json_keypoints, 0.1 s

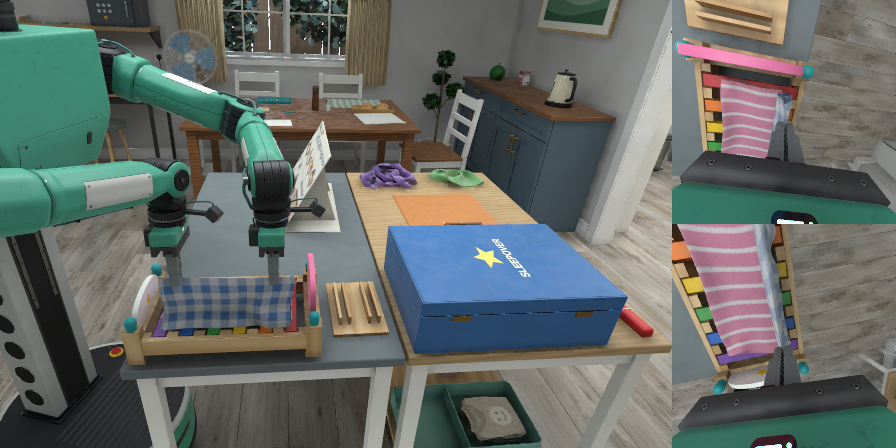R 475 -150 177, 4 -12 -99, 32 -94 12, 2. L 662 -92 178, 4 -10 -99, 31 -95 10, 2. Base. Camera 925 -773 688, -18 87 -47, 97 22 4
{"right": {"points": [470.1, -136.1, 296.4, 471.6, -139.5, 175.9, 478.7, -160.6, 178.7]}, "left": {"points": [657.4, -80.8, 296.9, 665.5, -103.1, 178.7, 658.6, -81.9, 176.4]}, "base": [0.0, 0.0, 0.000]}

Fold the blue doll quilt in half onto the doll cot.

{"right": {"points": [464.1, -119.0, 287.3, 467.6, -127.8, 167.1, 475.2, -150.3, 171.4]}, "left": {"points": [652.2, -61.7, 286.6, 662.5, -92.3, 170.4, 654.9, -68.8, 166.2]}, "base": [0.0, -0.1, 0.000]}
